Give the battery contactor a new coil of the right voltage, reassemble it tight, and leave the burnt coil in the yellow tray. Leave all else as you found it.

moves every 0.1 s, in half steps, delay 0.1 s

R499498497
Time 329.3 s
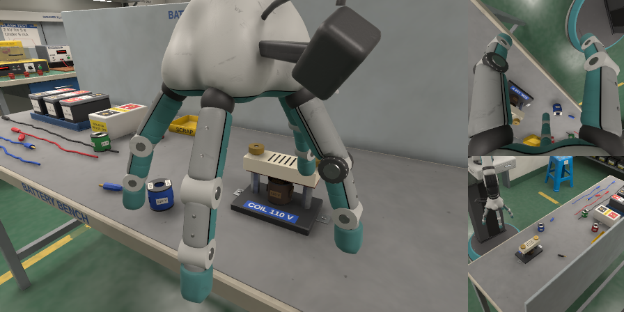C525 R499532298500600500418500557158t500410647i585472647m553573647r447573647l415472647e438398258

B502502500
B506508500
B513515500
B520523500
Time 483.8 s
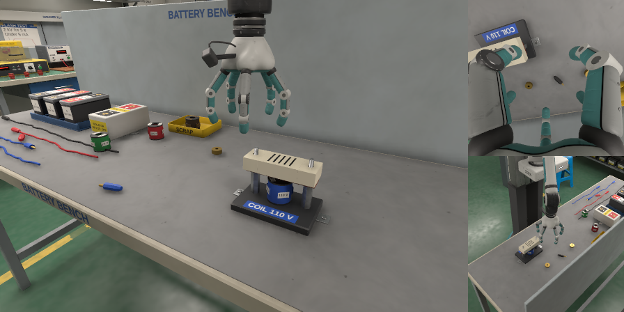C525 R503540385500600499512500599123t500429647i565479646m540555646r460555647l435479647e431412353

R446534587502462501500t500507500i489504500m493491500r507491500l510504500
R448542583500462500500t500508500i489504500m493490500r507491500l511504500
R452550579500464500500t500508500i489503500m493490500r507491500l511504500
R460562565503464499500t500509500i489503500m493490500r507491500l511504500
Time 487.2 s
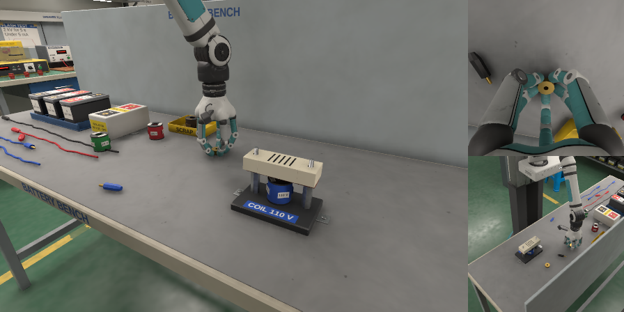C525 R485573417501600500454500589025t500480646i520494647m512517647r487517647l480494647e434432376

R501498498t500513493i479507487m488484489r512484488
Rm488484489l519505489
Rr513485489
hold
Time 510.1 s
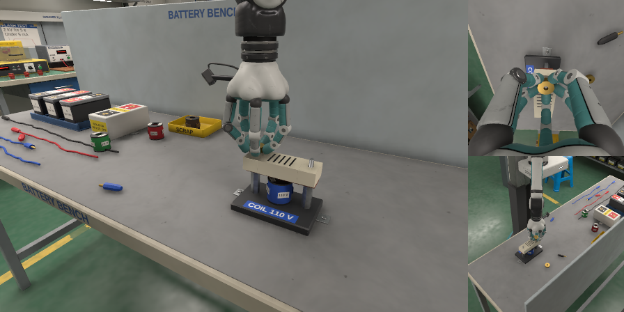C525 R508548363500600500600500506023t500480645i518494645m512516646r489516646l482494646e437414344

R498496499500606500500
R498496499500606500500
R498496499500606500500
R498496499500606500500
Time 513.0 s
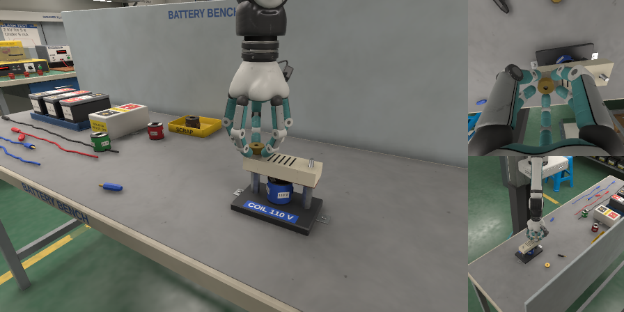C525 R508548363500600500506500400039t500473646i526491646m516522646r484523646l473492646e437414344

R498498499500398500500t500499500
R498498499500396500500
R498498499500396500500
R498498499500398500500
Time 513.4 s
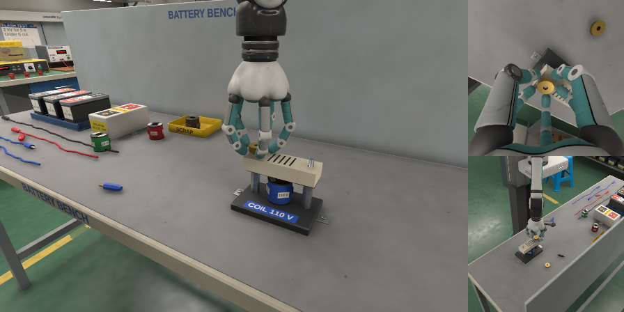C525 R508548363500600500575500434040t500472646i527491647m516523646r483523646l473492646e437415344

R498498499500398500500
R498498499500398500500
R498498499500398500500
R498498499500396500500
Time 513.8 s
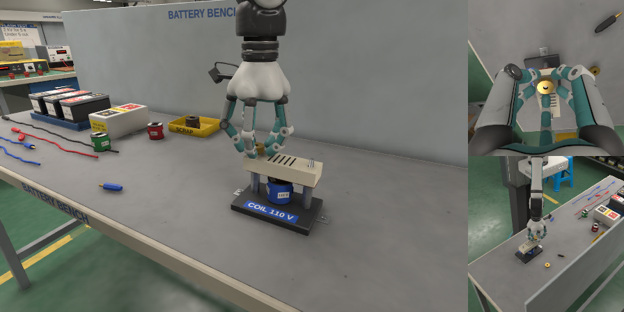C525 R508548363500600500600500506041t500472646i527491647m516523646r483523646l473492646e437414344

R496498498500396500500
R496498498500398500500
R498496499500398500500
R500496500500398500500
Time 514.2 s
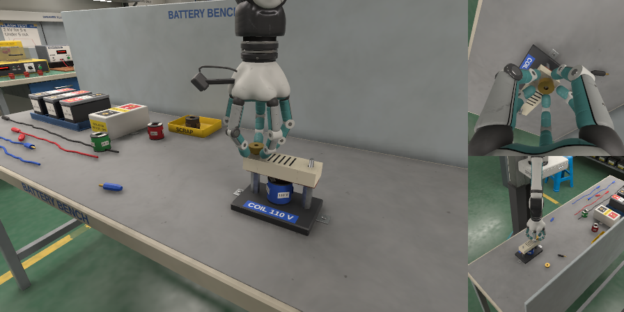C525 R508548363500600500566500575041t500472646i527491647m516523646r483523646l473492646e437414344

R498498499500398500500
R498500499500398500500
R498498499500396500500
R498498499500396500500
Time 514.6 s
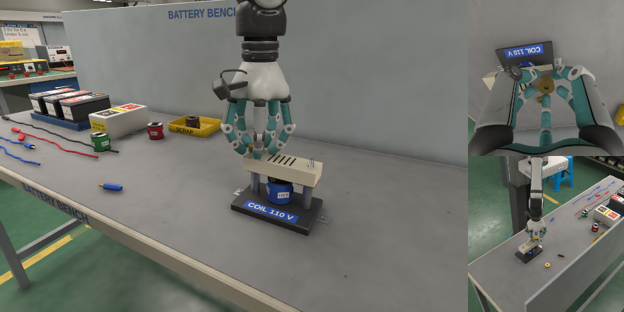C525 R508548363500600500494500600041t500472646i527491647m516523646r483523646l473492646e437414344

R496498498500398500500
R496498498500398500500
R498498499501398498500
R498498499501398498500
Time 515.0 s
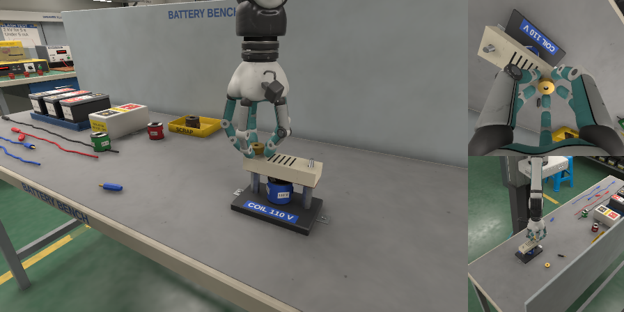C525 R508548363500600500425500566041t500472646i527491647m516523646r483523646l473492646e437414344

R498498499500396500500
R498496499500404500500
R498498499500442500500
R498498499500480500500
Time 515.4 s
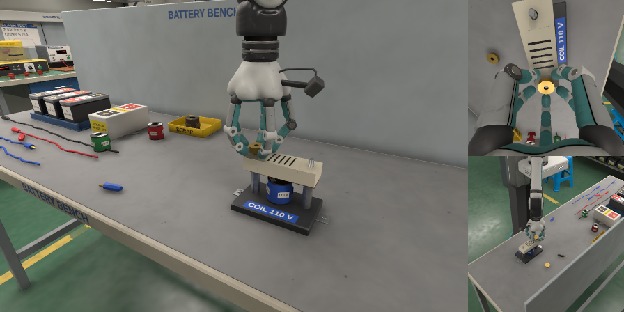C525 R508548363500600500400500500041t500472646i527491647m516523646r483523646l473492646e437414344

hold
hold
R496498498500502500500t500502500i498501500r500499500l501500500
R496498498500504500500t500505500i495502500m498497500r502496500l505501500
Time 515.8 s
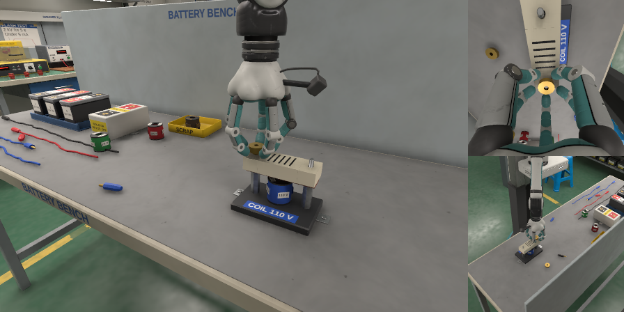C525 R508548363500600500400500497041t500472646i527491647m516523646r483523646l473492646e437415344

R498498499500504500500t500508500i492503500m496494500r505494500l508502500
R498498499500508500500t500505500i495502500m495492500r506492500l505501500
R498498499500522500500t500505500i495502500m498497500r503497500l505502500
R498498499500540500500t500504500i496501500m498496500r501498500l504502500
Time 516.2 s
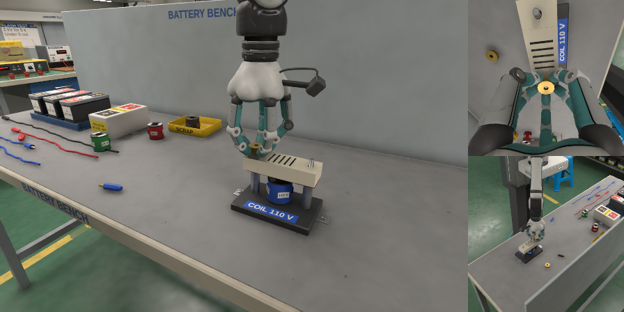C525 R508548363500600500400500503027t500479647i521493647m513517646r487518647l479493647e437415344

R498498499500566500500t500503498i494502497m497497498r503495497l506502497
R498498499500590500500t500507495i487504492m492490493r507489493l513503493
R498498499500598500500t500509494i485505490m490488491r509487491l515503491
R498498499501600498500t500511494i483506489m489487490r510486490l518504489
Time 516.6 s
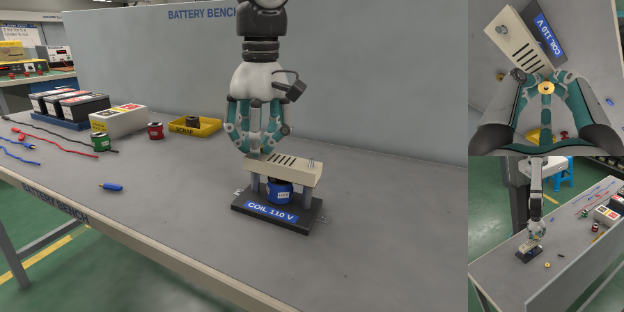C525 R508548363499600500416499555024t500481645i519494646m513516646r488516646l480494646e437415344

R498496499499600497500t500513493i481507488m487486489r511484489l520505488
R498496499500600500500
R498496499500602500500r511485490
R498496499500602500500i481506489l520504489
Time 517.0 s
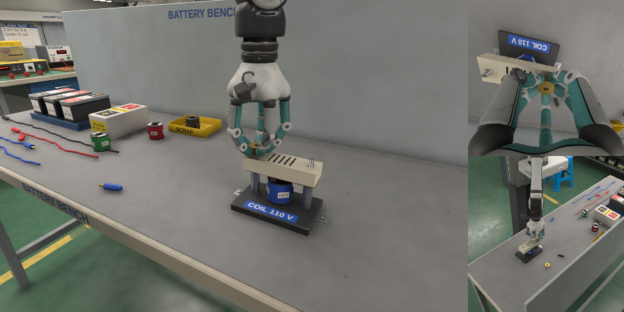C525 R508548363500600500478500597022t500481645i519494646m512515645r489516645l481494646e437414344

R500496500500600500500
R500496500500600500500
R498496499500600500500
R498496499500600500500
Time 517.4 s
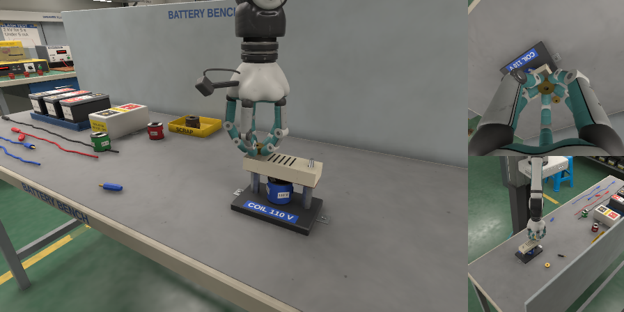C525 R508548363500600500552500586022t500481645i519494646m512515645r489516645l481494646e437415344

R498496499500600500500
R498496499500600500500
R498496499500600500500
R498496499500600500500m486487489
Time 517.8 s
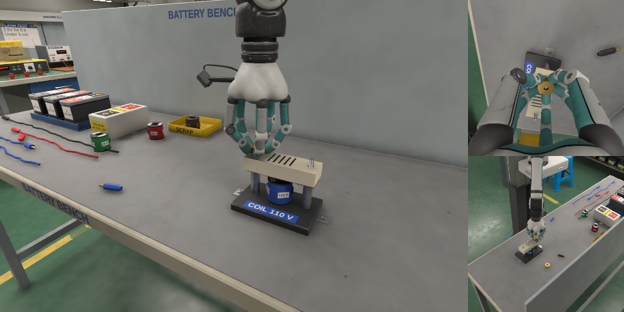C525 R508548363500600500597500526022t500481645i519494646m512515645r489516645l481494646e437415344

R498496499500602500500
R498496499500604500500
R498496499500604500500
R498496499500606500500r512486490l520504488
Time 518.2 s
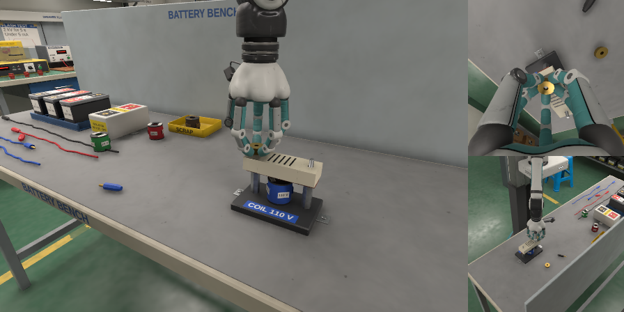C525 R508548363499600500587500450022t500481645i519494646m512515645r488516645l481494646e437415344

R498496499498606499500
R498496499498606499500
R498496499501606498500
R498496499501604498500
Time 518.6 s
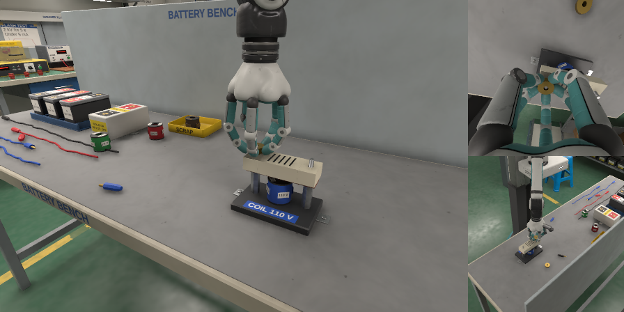C525 R508548363499600499524500403022t500481645i519494646m512515645r488516645l481494646e437415344

R498496499500604500500
R498496499500606500500
R498496499500606500500
R498496499500606500500
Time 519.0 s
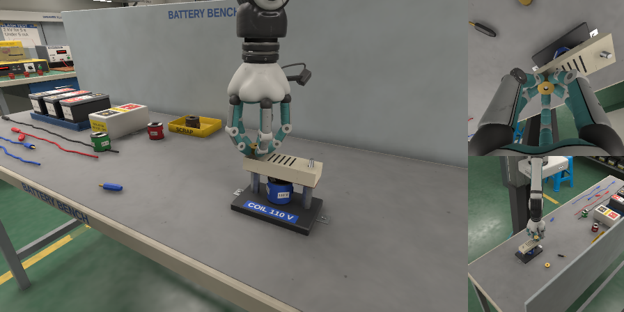C525 R508548363499600500447500415022t500481645i519494646m512515645r488516645l481494646e437415344

R498496499500592500500
R498496499500552500500
Rt500511494i482505490m486488490r512487491
Rt500507496i487503493m489492493r509492494l514503492
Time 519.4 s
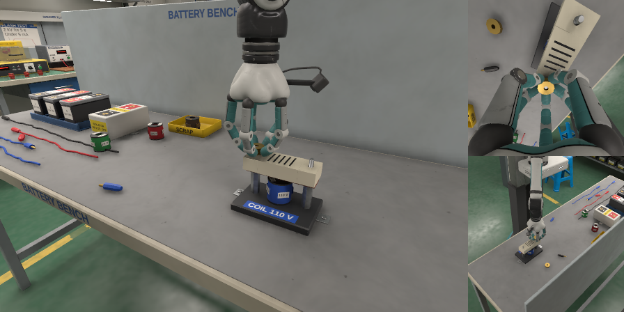C525 R508548363499600501411500454022t500481645i519494646m512515645r489516645l481494646e437415344

hold
hold
Rl515503492
hold
R498494499
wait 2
Rt500505498i491502496m493494496r506494496l510502495
R498494499499498497500t500501499i498501499m498499499r502499499l502500499
R498496499499496497500t500499500i501500500m500501500r500501500l499500500
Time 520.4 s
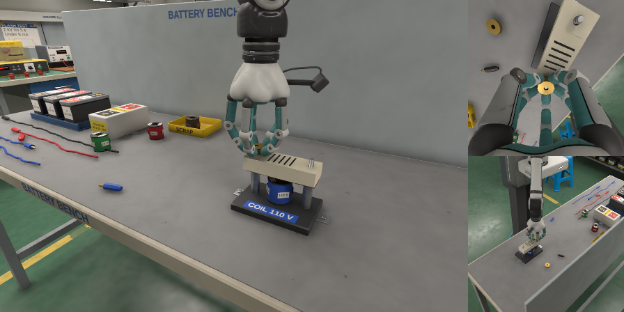C525 R508548363499600500411500454024t500481645i519494646m512516646r488516646l480494646e437415344

R497496501500490500500
R497496501500464500500t500499500m500500499r500501500
R498498499500434500500t500499500i500499500m500500499l499500500
R496498498500414500500t500496500i503498500m502502500r498503500l497499500
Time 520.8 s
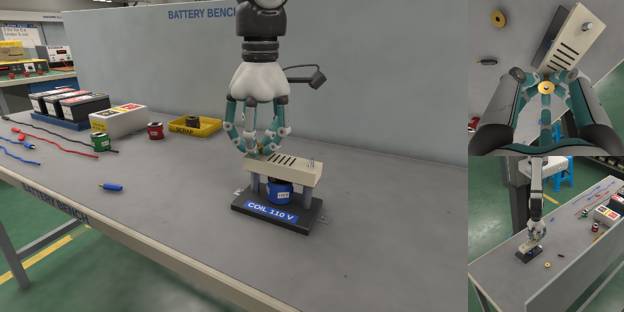C525 R508548363500600500423500437027t500479646i521494646m513518646r487518646l479494646e437415344

R496498498500402500500t500494500i506497499m504505500r497505499l495498500
R498498499500398500500t500494501i505498500m504505501r497504500l495498500
R498498499500398500500
R498498499500398500500i502499501
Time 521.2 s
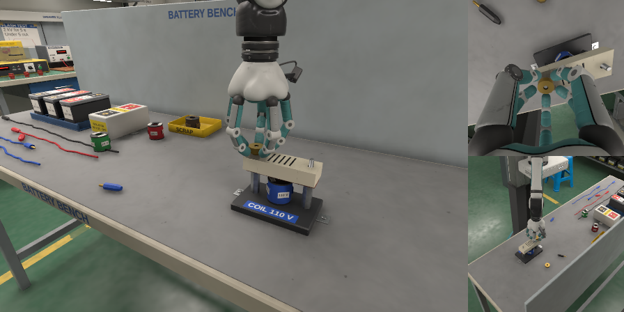C525 R508548363500600500486500401038t500473646i526492646m516522646r484522646l474492646e437415344

R498498499500398500500
R498498499500396500500i501500500
R498498499500396500500
R498498499500398500500
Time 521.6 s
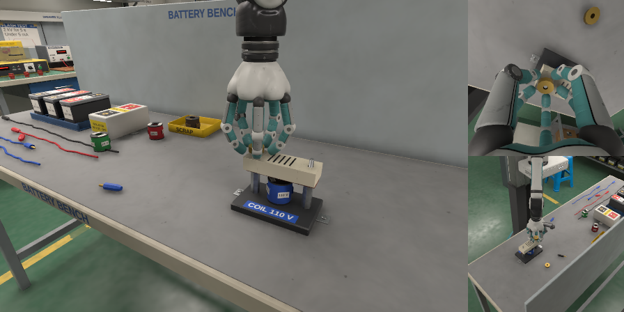C525 R508548363500600500560500420040t500472647i527491647m517523646r484523646l473491646e437415344

R498498499500398500500
R496498498500398500500
R496498498500398500500
R498498499500398500500
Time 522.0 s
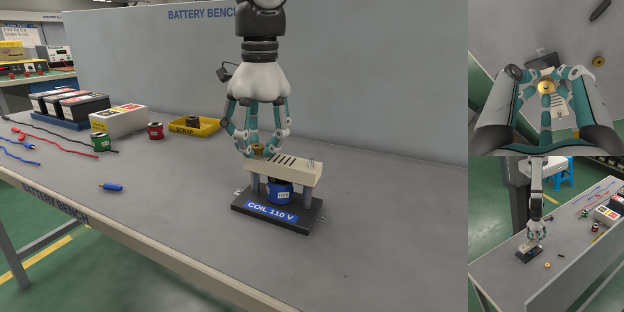C525 R508548363500600500599500486040t500472647i527491646m517523646r484523646l473491646e437414344

R500498500500398500500
R498498499500396500500
R497498501500396500500
R497498501500398500500
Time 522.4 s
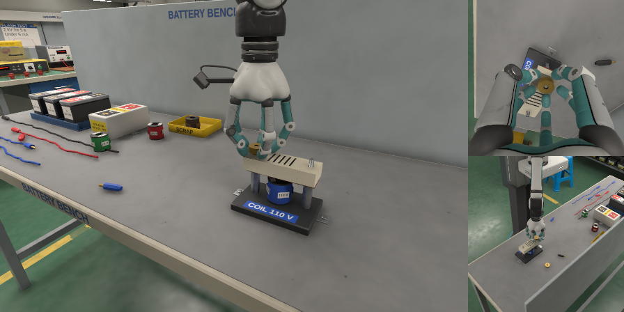C525 R508548363500600500580500560040t500472647i527491646m517523646r484523646l473491646e437414344

R498498499500398500500
R498498499500398500500
R498498499500398500500
R496498498500398500500
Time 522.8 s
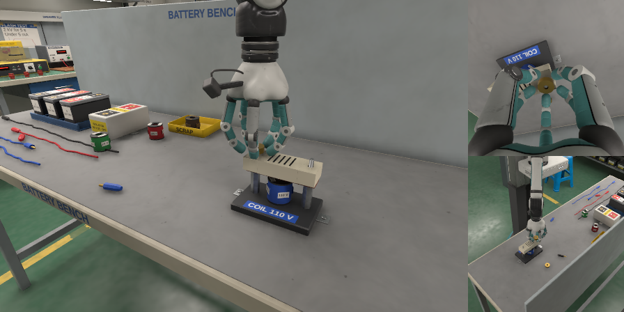C525 R508548363500600500514500599040t500472647i527491646m517523646r484523646l473491646e437415344

R496498498500396500500
R498498499501396498500
R498498499501398498500
R498496499500398500500
